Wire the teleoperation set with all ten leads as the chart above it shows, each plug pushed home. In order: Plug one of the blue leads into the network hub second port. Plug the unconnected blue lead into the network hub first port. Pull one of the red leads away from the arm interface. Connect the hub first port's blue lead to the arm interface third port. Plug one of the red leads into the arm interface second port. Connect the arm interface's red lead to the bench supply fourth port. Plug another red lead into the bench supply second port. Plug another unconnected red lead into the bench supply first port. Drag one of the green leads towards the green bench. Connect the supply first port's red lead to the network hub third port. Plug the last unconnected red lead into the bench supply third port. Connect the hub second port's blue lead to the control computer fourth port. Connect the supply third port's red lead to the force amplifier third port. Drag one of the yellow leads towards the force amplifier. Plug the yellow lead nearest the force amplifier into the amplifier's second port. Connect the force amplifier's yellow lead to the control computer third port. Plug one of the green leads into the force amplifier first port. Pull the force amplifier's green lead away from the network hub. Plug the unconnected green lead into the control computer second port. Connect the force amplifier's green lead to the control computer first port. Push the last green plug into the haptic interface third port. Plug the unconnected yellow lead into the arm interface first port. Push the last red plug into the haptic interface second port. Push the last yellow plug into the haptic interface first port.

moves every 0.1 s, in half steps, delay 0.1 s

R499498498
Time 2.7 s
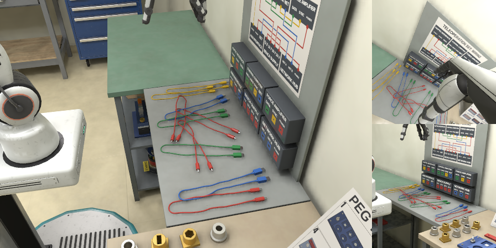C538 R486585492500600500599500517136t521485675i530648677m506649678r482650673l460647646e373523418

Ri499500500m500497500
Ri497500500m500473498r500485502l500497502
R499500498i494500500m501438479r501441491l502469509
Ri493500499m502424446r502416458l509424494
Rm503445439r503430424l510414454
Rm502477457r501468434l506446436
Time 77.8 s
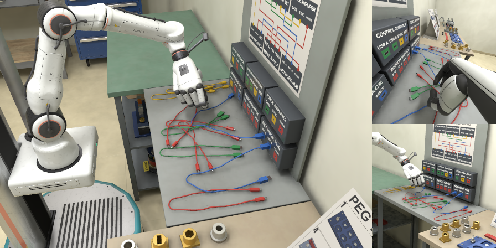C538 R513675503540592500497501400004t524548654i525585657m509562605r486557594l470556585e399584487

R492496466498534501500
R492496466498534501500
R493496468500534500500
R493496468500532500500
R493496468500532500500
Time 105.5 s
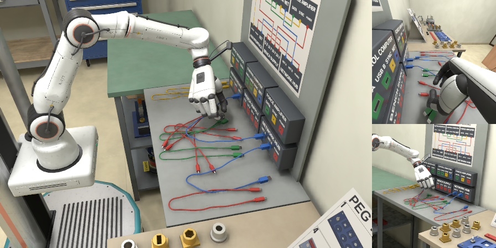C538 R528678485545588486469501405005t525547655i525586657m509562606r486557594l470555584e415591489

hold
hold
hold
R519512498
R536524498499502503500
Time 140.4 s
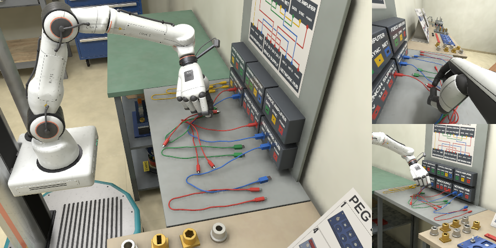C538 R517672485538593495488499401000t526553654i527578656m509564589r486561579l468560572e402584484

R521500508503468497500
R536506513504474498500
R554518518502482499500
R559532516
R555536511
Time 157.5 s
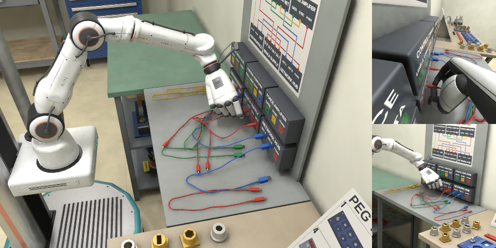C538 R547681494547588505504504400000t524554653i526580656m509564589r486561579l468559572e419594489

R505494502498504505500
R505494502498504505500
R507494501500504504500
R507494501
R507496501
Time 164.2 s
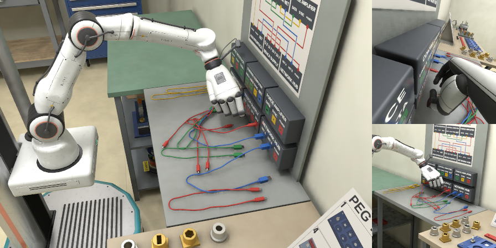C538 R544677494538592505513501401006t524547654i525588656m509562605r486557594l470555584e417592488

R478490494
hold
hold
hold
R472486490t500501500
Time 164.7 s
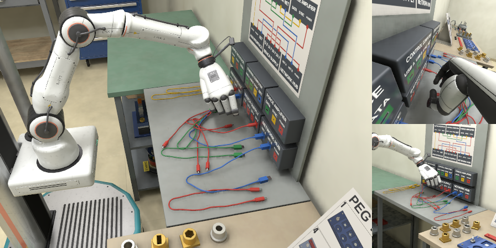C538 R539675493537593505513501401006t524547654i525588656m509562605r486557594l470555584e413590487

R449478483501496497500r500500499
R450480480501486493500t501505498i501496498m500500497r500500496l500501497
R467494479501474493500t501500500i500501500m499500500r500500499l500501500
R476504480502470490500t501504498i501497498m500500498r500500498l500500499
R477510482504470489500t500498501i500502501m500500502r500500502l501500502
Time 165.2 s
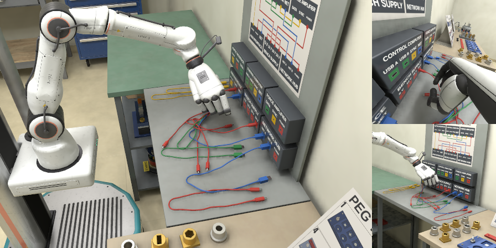C538 R530672489540591510523501403002t525550653i526586655m509562604r486557592l470556583e400583481

R479536487503480492500t500501500i500499500m500500501r500500501l501500500
R485556491501490497500t500505498i500496498m500500497r500501497l501501497
R494544496t501510496i501491496r500500496
Rt499497501i499502501m500500502r500500502l500499502
R497498499t499493503i499505503m500500503r500500503l500500503
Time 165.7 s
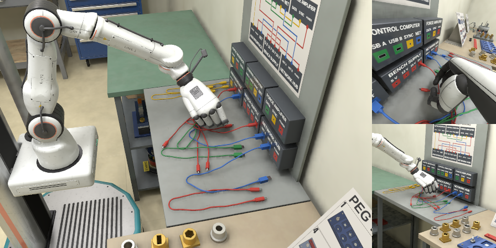C538 R526682487543588519539501408000t525555652i526583654m509562601r486558590l470557581e393581477

Rm500500503r500500503l500500503
R502500499500498500500m500500501l500500501
R516510502499488498500
R529522503499478498500
R529526503499478498500
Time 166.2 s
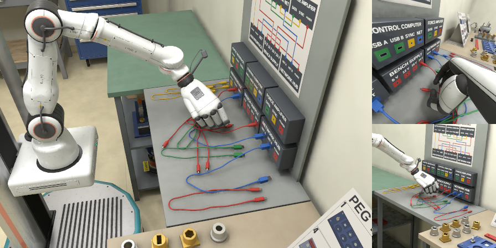C538 R527682487543588519541501409005t524548655i525588656m509561605r486557593l470556585e394581478

R523526503501482497500
R512528502501490497500
R504534498
R500528500i500499500
R497520499
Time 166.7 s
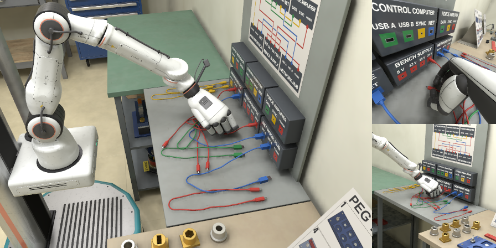C538 R533691488540588526554500416005t524548655i525588657m509561605r486557594l469556585e400583478

R497510499i500498500
Ri500498500
Rt500502499i500498499l501500499
Rt500505498i501496498m500500496r500501496l501500497
Rt500508497i501493497m500499495r500500496l501501496
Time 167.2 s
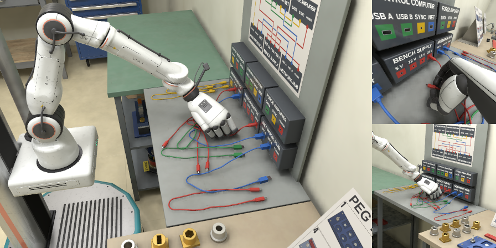C538 R533694488541588526554500416004t525548654i525586657m509561605r486557594l470556585e401583478

Rt501511496i502490495r500500496
Rt501510496i502490495m500500495r500500496l501501496
Rm500500495r500500496
Rt501509497i501490496r500501496l500501497
Ri501491497m500500496r500501496l500501497
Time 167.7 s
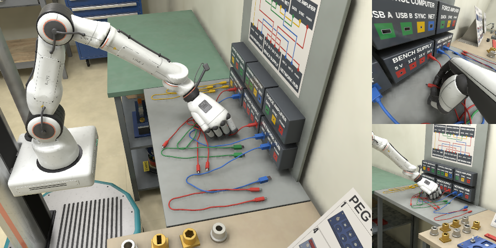C538 R533694488540588525554500416000t525554652i527582654m509561597r486557587l470557578e401583478

Rt501510497i502490496m500500496r499501496l500501497
Rt501511496i502489495m500500496r499501496l500501497
Rm500501497l500501497
R500502500
Rm500502498r500502498
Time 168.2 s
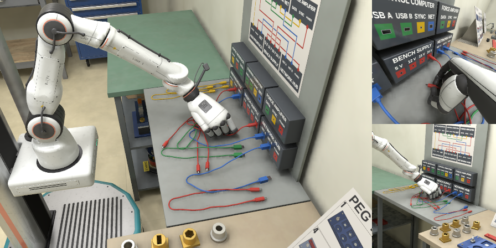C538 R533694488541588526554500416000t525554653i526582655m509561592r486559581l469559574e401583478

R499500498t502514494i503486493m500502499
R499488498t503521490i504480489r500502499
R498474501t503522489i504479488
R496464502500502500500t503522488i504478487m500501499
R494468501501508502500t503518491i503481490r499501499l500501499
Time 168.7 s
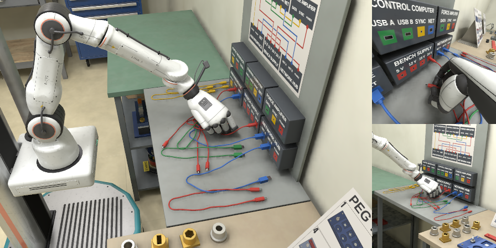C538 R533690488541588525554500416000t525555653i527581656m509564590r486561580l469559573e400583478

R491472504500518500500t502514493i502485493m500501498r499501498
R487472506500526500500t502515493i503484492m500500499
R485470506500530500500t503518491i504482490
R485470506500532500500t503520489i504480488r500501500
R488472507501532502500t504522487i503478486
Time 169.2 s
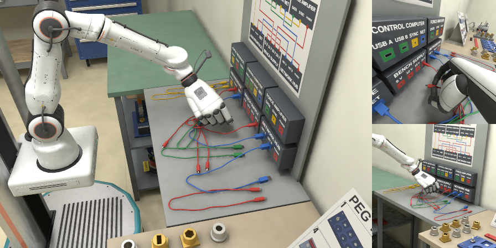C538 R530682489545588517534500406000t525555654i531581656m509564588r485561578l468560572e398582479

R494478507499530503500t504523486m500500501
R519492509498522501500t505524486i502478487
R540506513500510500500
R532508508501504502500
hold
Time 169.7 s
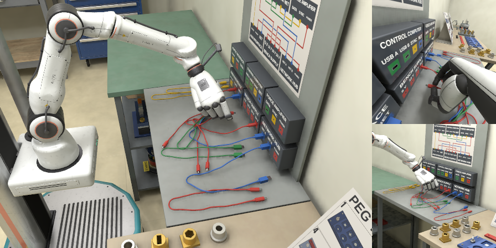C538 R533680491547588508516500401000t524555654i526580656m509564589r485562579l468560572e405586484

hold
Rt504520489i503481490m500500499
Rt504516492i503485493m500501497r500501498l500500499
R514498503500502496500t503512494i501489495
R531498506501506491500m500500499r500500499
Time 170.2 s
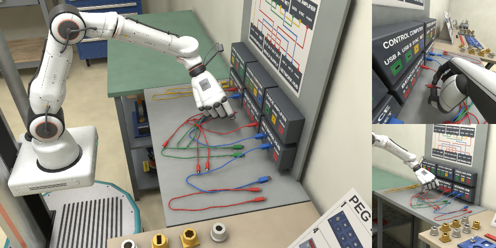C538 R535680492547588507515500401000t525554654i529580657m509565587r486562578l468560571e407586485

R536498508501504493500m500499501r500499501l501500501
R532498508t503515493i501487493m500499502
R526496504t503517491i502484491l501499501
R516498502t503515492i502486492
R511498500t503516492i503485492
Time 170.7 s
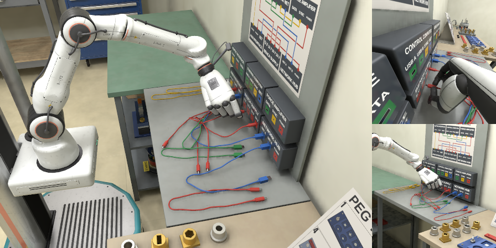C538 R544680494550586507513500401000t525555654i526581657m509564588r486561579l468560572e413590487

R506498499t502511495i502490495l501500500
R506498499
R506498499
R504498500
Rt503513494i502488494
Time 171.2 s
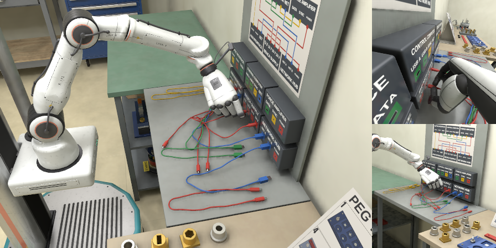C538 R546680494550586507513500401000t524555654i526580657m509564588r486561579l469559572e415591488

Rt504516492i503486492m500500501
Rt504518490i503484490
Rt505521488i504481488
R502498499501502497500t505524486i505478487
R504498498501504497500
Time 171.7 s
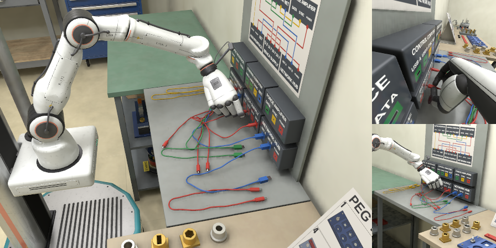C538 R546680495550586507513500401000t524555654i526580656m509564589r486561579l469559572e415591488

R506498499500506496500
R510498502500506496500i505478486
R513498501501504497500
R515498500
R515496500
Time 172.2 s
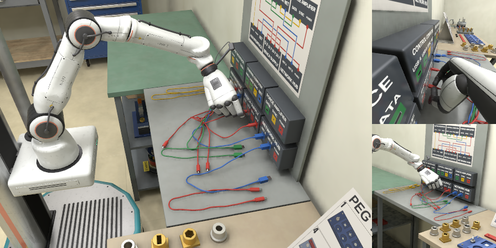C538 R547680495553585505508501400000t523555654i526580656m509564589r486561579l469559572e416592489

R516496502499500498500
hold
hold
hold
hold
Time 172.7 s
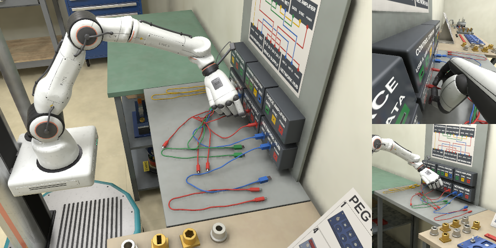C538 R548680495553584505508500400000t522555654i526580657m509564589r486561579l469559572e417593489

hold
Rt504520489i504480488
Rt502509496i502491496
Rt500499500i499500500
Ri499501500
Rt501498500i499502500
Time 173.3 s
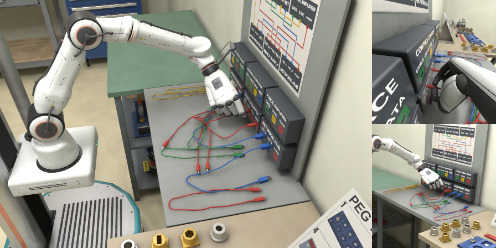C538 R549680495554584505508501400000t521555654i526581657m509564589r486561579l469559572e417593489

Rt501497500i500502500
Rt500495500i499504500
R497498499i500504500
Rt500498500
Rt501499501i500501500m500498506r500498505l501498505
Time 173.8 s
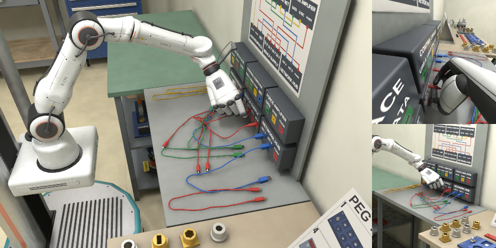C538 R550680495553584505508500400004t522550654i525586657m509564589r486561579l469559572e418593489

Rt502499501i500499500m500497510l500498504
Rm500497511r500497509l501497508
R497498497t501499500m500500509r500499505l501499504
R495498498m500501506
Rm500500503r500500503l501500502
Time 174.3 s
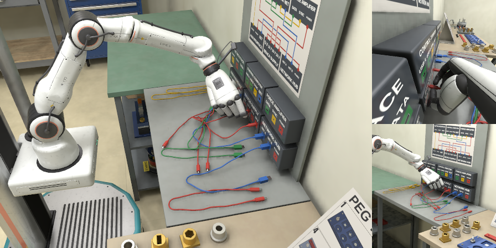C538 R549680495553584505508500400004t524548655i525586657m509561601r486558588l469556579e418593489

R493494499m499500502
R488492497r500500503l500500502
R475486493r500500503l500500503
R466482491
R461478491r500499502
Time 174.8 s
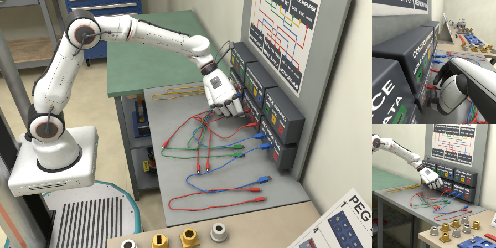C538 R546679495553584505508500400004t524548655i525586657m509561605r486558591l469556582e415591488

R462480492l501500501
R473486494r500499501
hold
R497500499
hold
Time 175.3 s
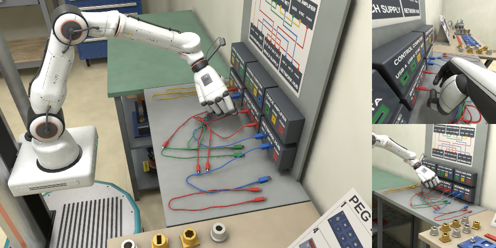C538 R539675493554584505508501400004t524548655i525586657m508561605r486557594l470556584e408587486

hold
hold
R467486484
R442476473501502502500
R454478474503514501500
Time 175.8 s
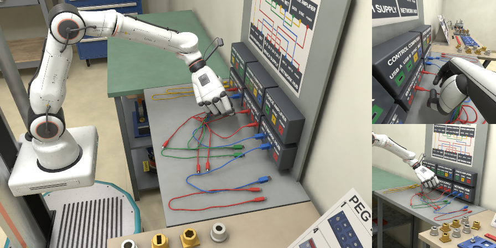C538 R535673491553584504508500400004t524548655i525586657m508561605r486557594l470556584e406586485

R479494483502526504500
R487500480502532504500
R483500470502534504500
R481500465502534504500
R480498463504534505500
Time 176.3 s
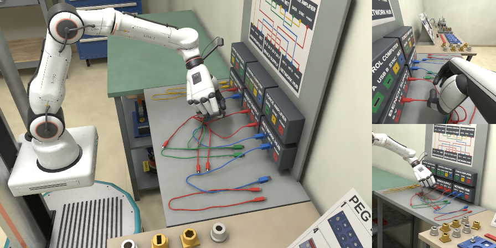C538 R528672484551586493482502402004t524548655i525586657m508561605r486557594l470556584e405586485

R481498465504534505500
R480498463502536504500
R482500462502536504500
R482500462502534504500
R480500463502534504500
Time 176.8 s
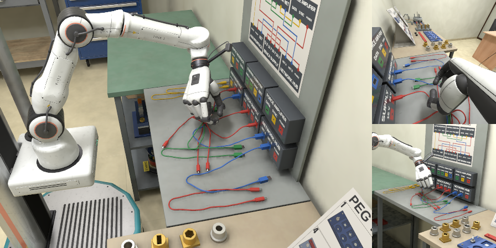C538 R522672473543588480451504413004t524548655i525586657m508561605r486557594l470556584e412589485

R480498463502536504500
R482498464502534504500
R482500462502534504500
R482500462502536504500
R482500462502536504500
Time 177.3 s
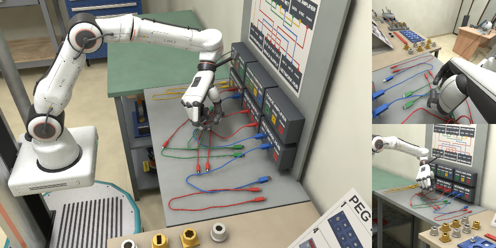C538 R517672463532590469426504433004t524548655i525586657m508561605r486557594l470556584e419593484

R482500462503534503500
R482500462503534503500
R482498462502534506500
R483500466502534506500
R486502471502534504500
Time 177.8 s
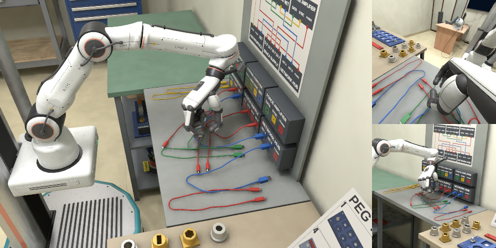C538 R511672453517592464408502461004t524548655i525586657m508561605r486557594l470556584e427598479

R487508475502530504500
R489536479501518502500
R489558485
R492542491
R495510498
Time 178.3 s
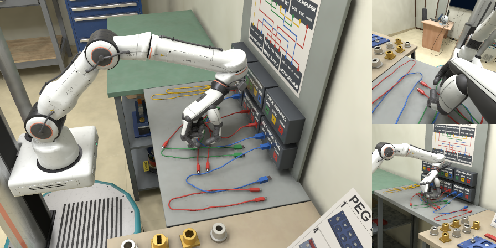C538 R508681447509592462402500478004t524548655i525586657m508561605r486557594l470556584e433603475

hold
hold
R515522489500502500500
R527546482500504500500
R523554488
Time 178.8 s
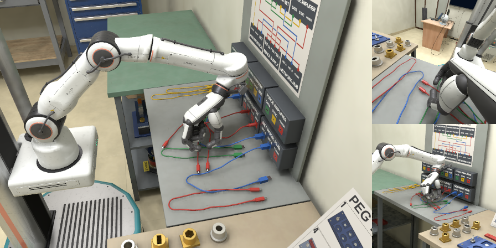C538 R510684446509592462402501479004t524548655i525586657m508561605r486557594l470556584e434604475

R508542499500500500500
R500528500
R498516494
R496506486
R497500482
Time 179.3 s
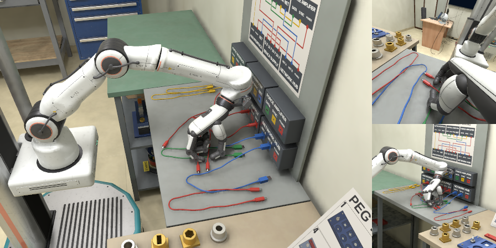C538 R512693444508592462402500480004t524548655i525586657m508561605r486557594l470556584e439610474

R498500481
R498500481
R497502482
R495502483
R497502488
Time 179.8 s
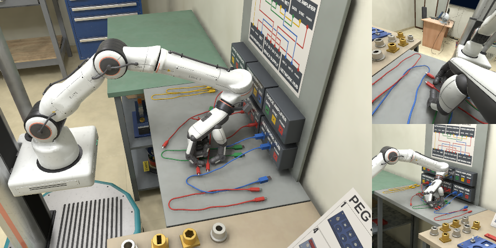C538 R512694439508592462402500480004t524548654i525586657m508561605r486557594l470556584e439609472

Ri499500500
Rt500499501
hold
hold
R498496496t500498501i499501500
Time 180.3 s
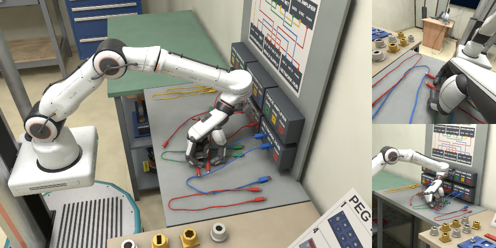C538 R512694439508592462402500480004t524548654i525586656m508561605r486557594l470556584e439609472

R498490494
R498490490
R498496486t500501500
R497506488i500499500
R498512496
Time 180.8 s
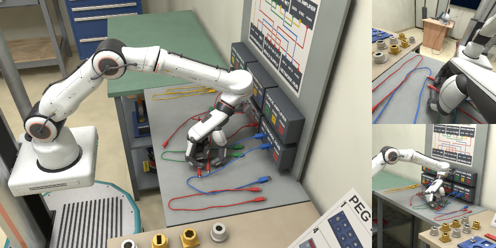C538 R512693436508592462402500480005t524547655i525586656m508562605r486557594l470556584e439609471

hold
hold
Ri499502502
hold
Rt500502500i500500502
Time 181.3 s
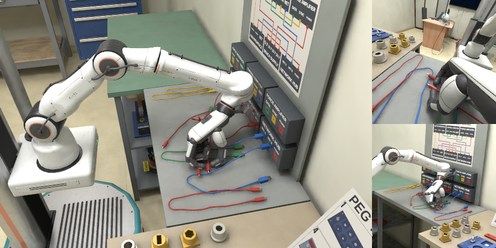C538 R512693436508592462402500480004t524548655i525585656m509561605r486557594l470556584e439610471

Rt500505500i501496501
hold
Rt500504500i501495500
R497504499t500501499i500498499
Rt501505496i501494496m500500497r500501497l500500497
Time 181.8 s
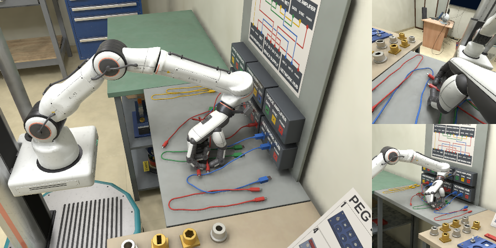C538 R512694436508592462402500480000t524552655i526581657m508561605r486557594l470556584e439609471

Rt501510494i501490494m501500495r500500496l500500496
Rt501512494i501490494r500500496l501500496
Ri502490495m500500495r500500496l501501496
Rt502511496m500500496r500500496
Rm500500496r500501496l501501497
